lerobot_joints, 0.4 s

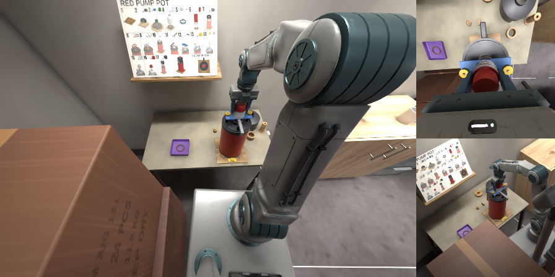R joints 2 12 5 108 -1 60 -2, 496 23 1058, 0 0 -100, 10 -99 0, 57. Torso joints 511. Base. Head 2 54. Camera -4 153 1512, 58 2 -81, 4 -100 0
{"j1.pos": 1.8, "j2.pos": 12.2, "j3.pos": 5.4, "j4.pos": 108.1, "j5.pos": -1.1, "j6.pos": 60.1, "j7.pos": -1.8, "grip.pos": 52, "t1.pos": 510.6, "forward.pos": 0.0, "left.pos": 0.0, "turn_left.pos": 0.0, "pan.pos": 2.2, "tilt.pos": 54.3}

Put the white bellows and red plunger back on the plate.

{"j1.pos": 1.8, "j2.pos": 12.1, "j3.pos": 5.4, "j4.pos": 108.1, "j5.pos": -1.0, "j6.pos": 60.1, "j7.pos": -1.8, "grip.pos": 68, "t1.pos": 510.3, "forward.pos": 0.0, "left.pos": 0.0, "turn_left.pos": 0.0, "pan.pos": 2.1, "tilt.pos": 54.3}
